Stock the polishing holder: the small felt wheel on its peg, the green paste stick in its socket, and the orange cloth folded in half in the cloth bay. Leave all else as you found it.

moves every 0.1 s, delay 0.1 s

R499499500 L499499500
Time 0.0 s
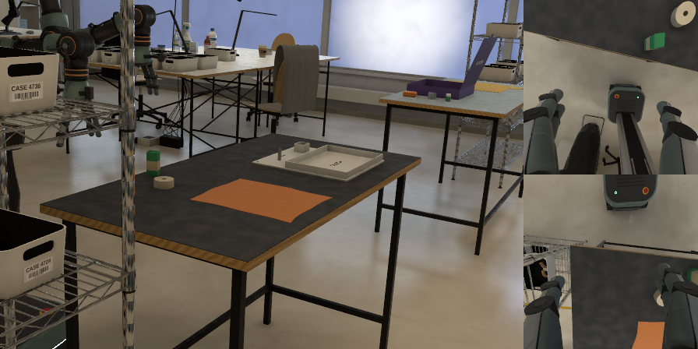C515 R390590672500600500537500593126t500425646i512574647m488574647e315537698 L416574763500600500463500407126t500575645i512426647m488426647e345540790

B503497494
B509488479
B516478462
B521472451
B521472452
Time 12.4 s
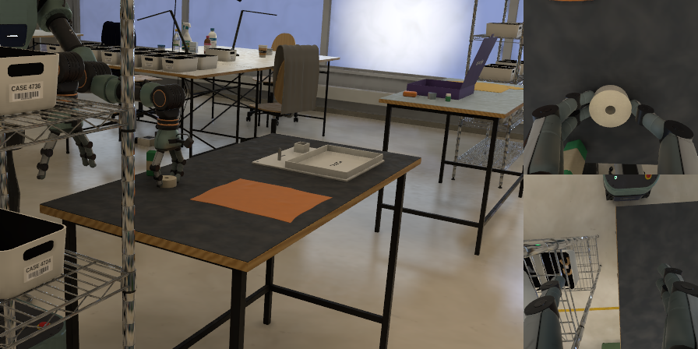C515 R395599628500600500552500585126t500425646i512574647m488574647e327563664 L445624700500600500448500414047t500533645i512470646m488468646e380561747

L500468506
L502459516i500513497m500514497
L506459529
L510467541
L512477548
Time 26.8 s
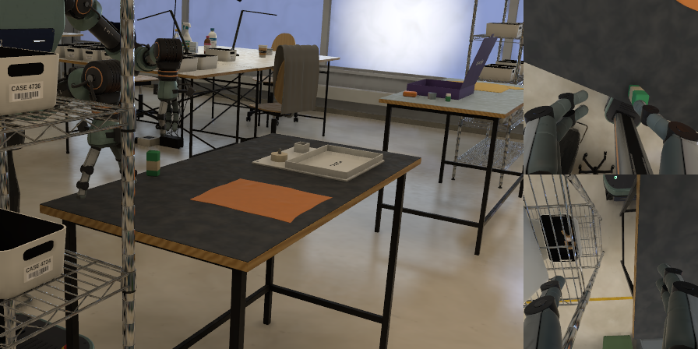C515 R425599594500600500551500586126t500425646i512574647m488574647e358563630 L439596740500600500482500402064t500541645i512460647m488460647e400551808

B500491500
B500492500
B500493500
B501494500
B501494500
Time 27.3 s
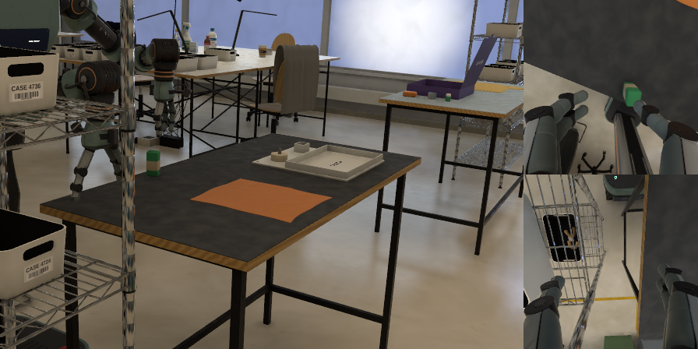C515 R423599590500600500551500586126t500425646i512574647m488574647e356563626 L437596736500600500482500402064t500541645i512460647m488460647e397551804

B500495500
B500496500
B500497500
hold
hold
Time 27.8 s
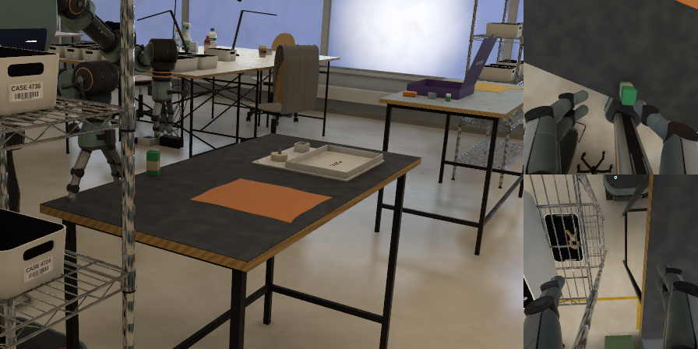C515 R422599588500600500551500586126t500425646i512574647m488574647e355563624 L436596734500600500482500402064t500541646i512460647m488460647e396551801

hold
hold
hold
hold
hold
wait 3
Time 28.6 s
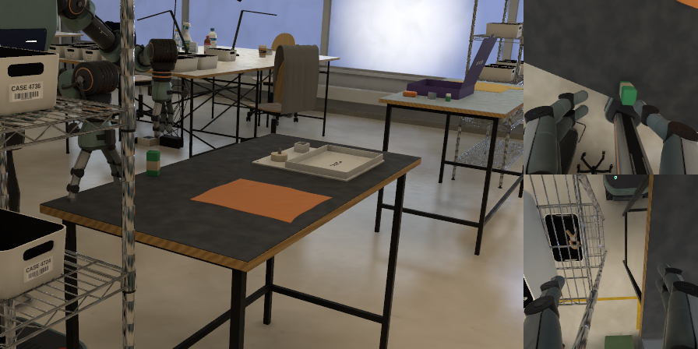C515 R422599588500600500551500586126t500425646i512574647m488574647e355563624 L436596734500600500482500402064t500541646i512460647m488460647e396551801

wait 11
L494505491t500495500i500505500m500505500
L490511481
L489514478t500495500i500505500m500505500
L490515482500500499500t500495500i500505500m500505500
L493516489t500499500i500501500m500501500
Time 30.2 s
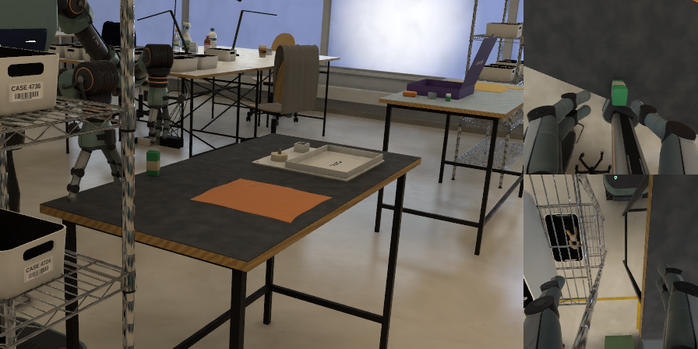C515 R422599588500600500551500586126t500425646i512574647m488574647e355563624 L433600728500600500483500402055t500537646i512465647m488464647e388568788

L497517496t500495499i500504499m500504499
L499517500t500497500i500503500m500502500
L499516501t500495499i500504499m500504499
L499513500t500499500i500501500m500501500
L499510500
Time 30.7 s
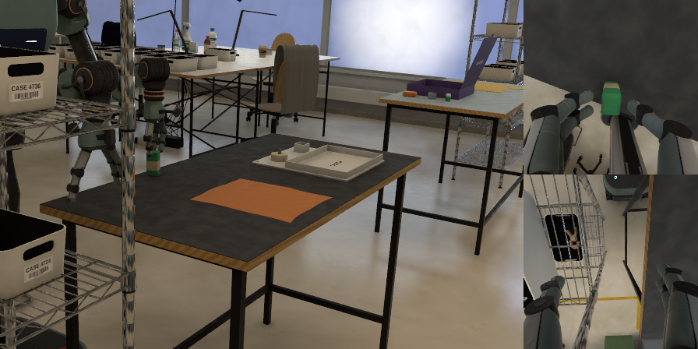C515 R422599588500600500551500586126t500425646i512574647m488574647e355563624 L432610725500600500482500402046t500532645i512469646m488468646e379575780

L499505500m500500501
hold
hold
Lt500497500i500502500m500503500
Lt500496501i500504501m500505500
Lm500505500
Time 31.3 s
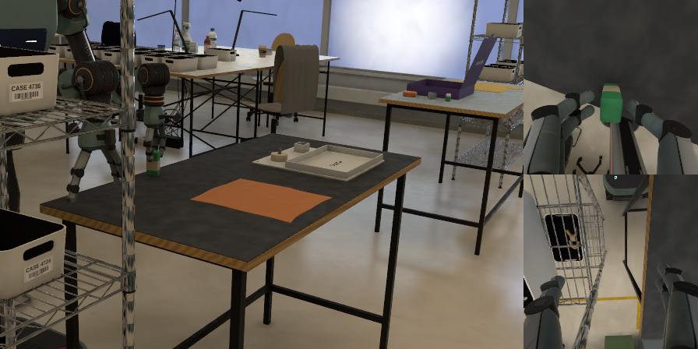C515 R422599588500600500551500586126t500425646i512574647m488574647e355563624 L432613725500600500482500402043t500530645i512470646m488470647e377576779

Lt500496500i500504500m500505500
Lt500495500i500505500m500505500
Lt500494500i500506500m500505500
Lt500495500m500505500
Lt500495500i500505500m500505500
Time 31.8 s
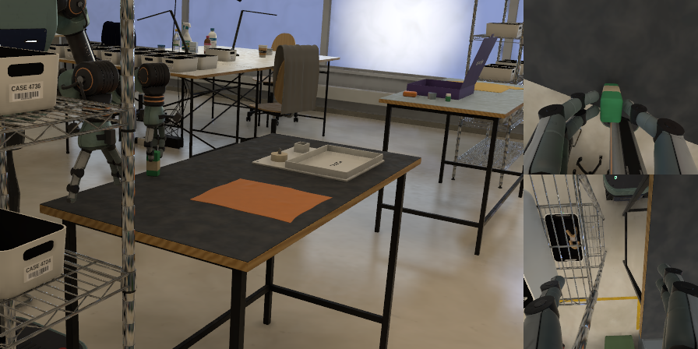C515 R422599588500600500551500586126t500425646i512574647m488574647e355562624 L432613725500600500482500402029t500523646i512477647m488477647e377576779

Lt500494500i500506500m500505500
Lt500499500i500506500m500501500
Lt500496499i500502499m500503499
Lt500490496i500506497m500507497
Lt500483493i500510496m500512496
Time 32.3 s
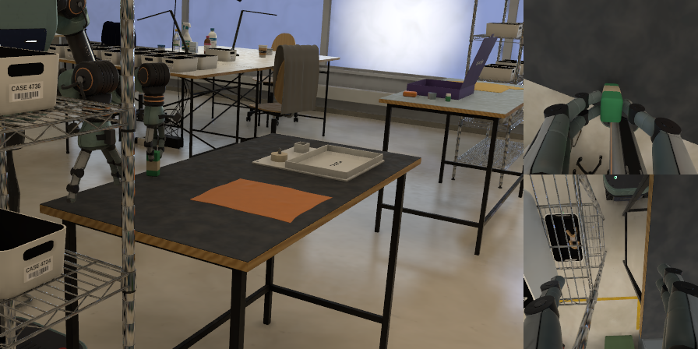C515 R422599588500600500551500586126t500425646i512574647m488574647e355562624 L432613725500600500482500402025t500522646i512480647m488480647e377576779

Lt500482493i500512496m500513496
L499498500i500513496m500513496
L499493501
L501487503500501500500
L505483509500504500500
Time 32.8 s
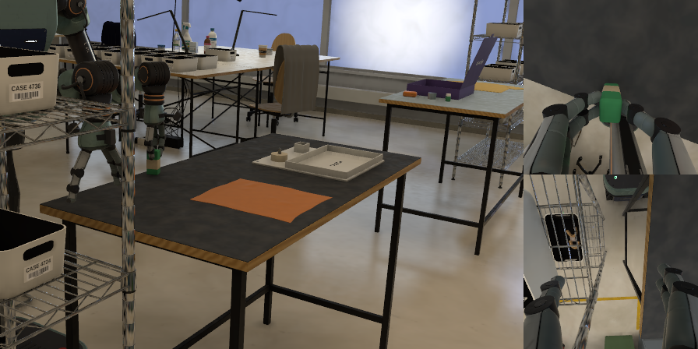C515 R422599588500600500551500586126t500425646i512574647m488574647e355563624 L432612725500600500483500402022t500520645i512480647m488480647e378576780

L509481515500508500500
L513483519500513500500
L516487520500516500500
L518488520500518500500
L518489519500519500500
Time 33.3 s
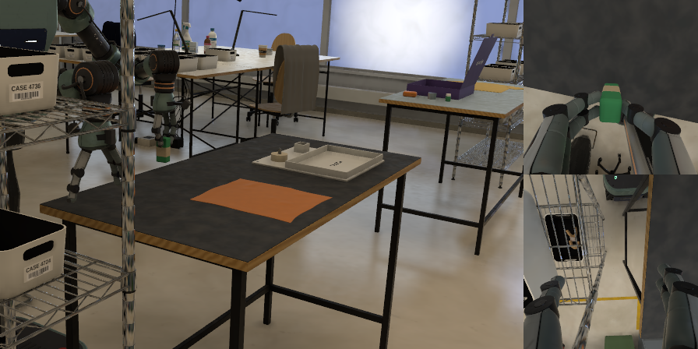C515 R422599588500600500551500586126t500425646i512574647m488574647e355563624 L439603734500600500462500408022t500520645i512480647m488480647e390561795

L520490518500519500500
L521491516500518500500
L521492515500518500500
L522492515500518499500
L523492513500518499500
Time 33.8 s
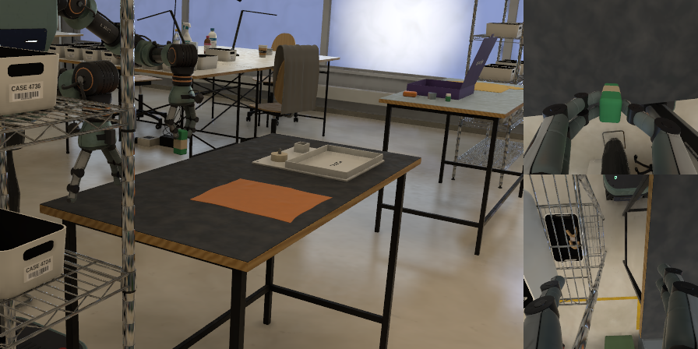C515 R422599588500600500551500586126t500425646i512574647m488574647e355563624 L451599743500600500432500426022t500520645i512480647m488480647e400544804

L524492512500519499500
L524493510500519500500
L524494510500518500500
L524494509500518499500
L525494508500519499500
